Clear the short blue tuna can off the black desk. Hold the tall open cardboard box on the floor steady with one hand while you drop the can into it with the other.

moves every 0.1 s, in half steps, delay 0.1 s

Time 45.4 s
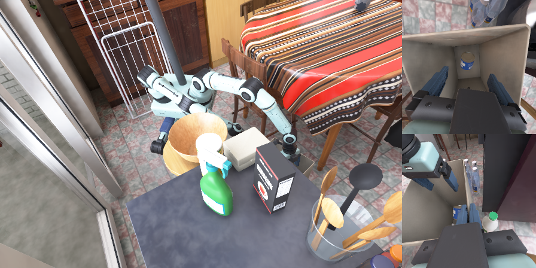C546 R550775442556553436425500434008e455705498 L586783434508598483409500458094e537671472

hold
hold
L500490500
L500476500
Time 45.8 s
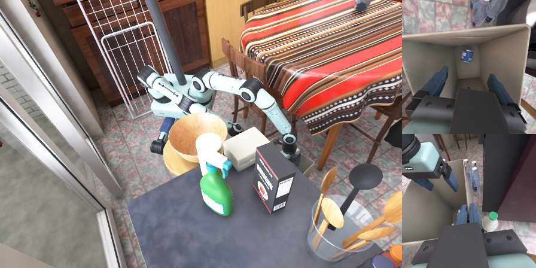C546 R550775442556553436425500434008e456705498 L586783434508598483409500457094e537671472

L500460500
L500448500
L500438500
R500500500502500499540 L501428502
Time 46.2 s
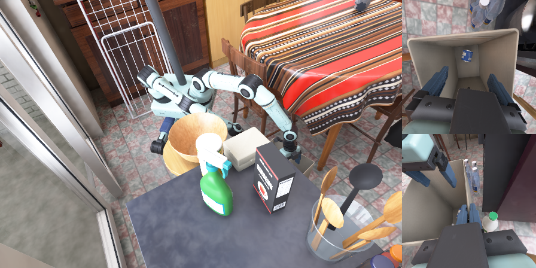C546 R550775442556553436425500434008e456705498 L586775434508598483410500457094e535665472

R500500500502500499540 L500422500
R500500500500500500524 L500420500500500500462
R498500501500500500500 L496422498500498500500
R498496501 L492424498500496500500
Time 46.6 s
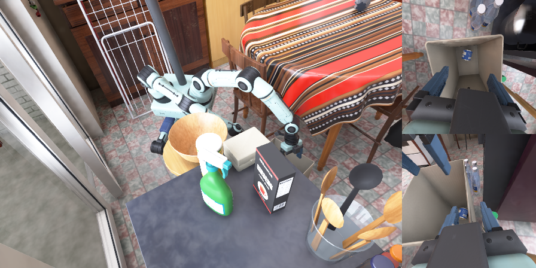C546 R550775442556553436425500434052e456705498 L586762434508598482410500457062e532656474

R498478501 L475430493503492501500
R495458503 L461440488503488501500
R479436516501500502500 L442458482503482501500
R456426532504498502500 L434474480503478501500
